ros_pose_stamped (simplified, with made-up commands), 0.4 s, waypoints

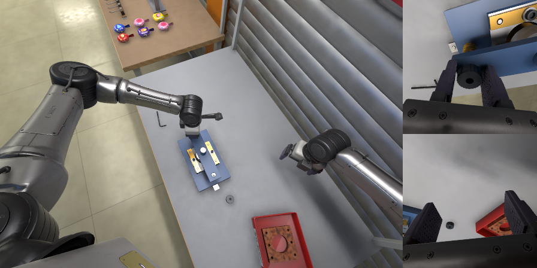R 541 -166 169, 0 0 -100, 0 -100 0, 94. L 457 231 121, 1 0 -100, -85 -53 0, 39. Base. Head 33 66. Camera 210 32 798, 34 22 -91, 54 -84 0
right_pose: {position: {x: 0.5407, y: -0.1657, z: 0.1693}, orientation: {x: -1.000, y: -0.001, z: 0.000, w: 0.000}}
right_gripper: {position: 0.0936}
left_pose: {position: {x: 0.4568, y: 0.2314, z: 0.1213}, orientation: {x: -0.876, y: 0.483, z: -0.003, w: 0.001}}
left_gripper: {position: 0.0389}
base: {forward: 0.0000, left: 0.0000, turn_left: 0.000}
head: {pan: 0.575, tilt: 1.151}

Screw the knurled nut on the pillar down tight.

right_pose: {position: {x: 0.5407, y: -0.1659, z: 0.1695}, orientation: {x: -1.000, y: -0.001, z: 0.000, w: 0.000}}
left_pose: {position: {x: 0.4715, y: 0.2259, z: 0.1213}, orientation: {x: -0.876, y: 0.482, z: -0.003, w: 0.001}}
head: {pan: 0.573, tilt: 1.151}
